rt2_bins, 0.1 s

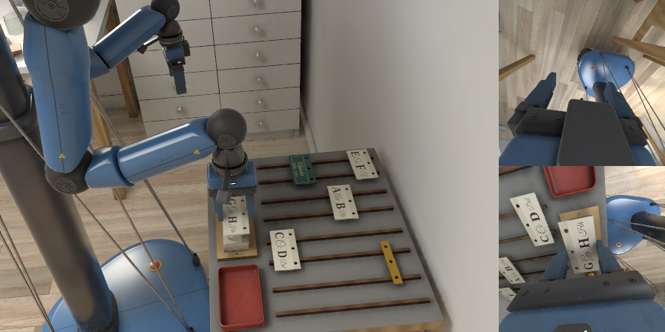R 296 -276 85, 0 0 -100, -97 23 0, 54. L 281 280 90, 0 0 -100, 0 -100 0, 94. Base. Camera 143 -1017 880, 19 73 -66, 95 -29 -5

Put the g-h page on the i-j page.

0 128 129 128 128 128 128 117 128 128 128 128 128 128 0 128 128 128
